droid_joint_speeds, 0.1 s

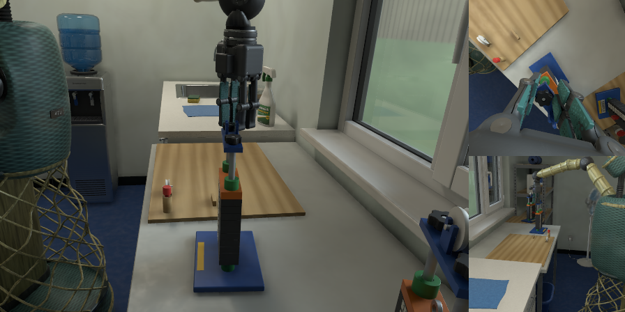R joints 139 13 12 70 -19 -71 129, 895 -286 314, 1 0 -100, 85 -52 1, 34. Torso joints 619. Base. Camera 1065 -972 494, -23 91 -35, 97 26 4

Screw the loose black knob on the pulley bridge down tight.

[0.00, 0.00, 0.00, 0.00, 0.00, 0.00, 0.00, 0.64, 0.000, 0.000, 0.000, 0.00]
